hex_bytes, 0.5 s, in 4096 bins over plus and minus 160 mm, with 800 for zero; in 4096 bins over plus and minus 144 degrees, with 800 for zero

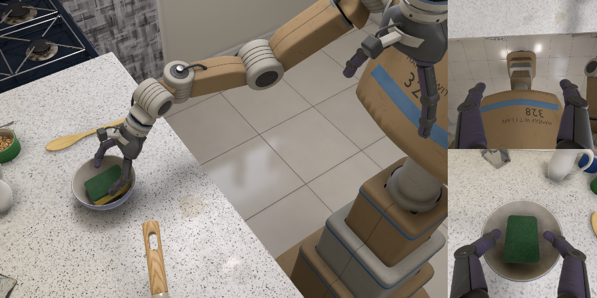R -274 819 561, -55 76 -35, -54 0 84, 74, tips 0 -46 146, 0 45 147. L 245 438 444, 0 100 0, -56 0 83, 126, tips 0 75 146, 0 -74 147. Camera 1805, 1 79 62, 100 -1 0

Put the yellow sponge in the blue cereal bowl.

9717EF4618008008006A4800800800800800800800800800800800800000800800800800800800
